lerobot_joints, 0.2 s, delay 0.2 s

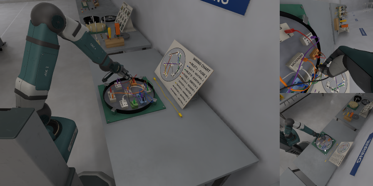R joints 32 25 122 -18 -57, 526 -318 151, 8 -65 -76, 98 17 -4, 1, tips 16 36 124, 16 58 125, 7 45 63. Torso joints 625. Base. Camera -355 -393 766, 76 1 -65, 1 -100 0
{"j1.pos": 32.3, "j2.pos": 25.1, "j3.pos": 121.9, "j4.pos": -17.9, "j5.pos": -57.0, "grip.pos": 1, "thumb_x.pos": 15.8, "thumb_y.pos": 35.9, "thumb_z.pos": 123.9, "index_x.pos": 15.7, "index_y.pos": 58.4, "index_z.pos": 125.5, "middle_x.pos": 7.0, "middle_y.pos": 44.7, "middle_z.pos": 63.0, "t1.pos": 625.4, "forward.pos": 0.0, "left.pos": 0.0, "turn_left.pos": 0.0}

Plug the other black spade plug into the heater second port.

{"j1.pos": 32.8, "j2.pos": 26.2, "j3.pos": 124.0, "j4.pos": -26.6, "j5.pos": -54.1, "grip.pos": 0, "thumb_x.pos": 15.8, "thumb_y.pos": 45.0, "thumb_z.pos": 120.9, "index_x.pos": 17.7, "index_y.pos": 48.4, "index_z.pos": 121.5, "middle_x.pos": 6.9, "middle_y.pos": 44.7, "middle_z.pos": 63.8, "t1.pos": 625.4, "forward.pos": 0.1, "left.pos": 0.0, "turn_left.pos": 0.0}
